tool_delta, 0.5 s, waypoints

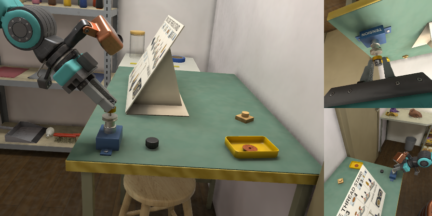R -103 233 608, 73 68 -4, 5 0 100, 26. Camera 335, 3 36 93, 100 -7 0

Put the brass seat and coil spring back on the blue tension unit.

R509500507500500500475
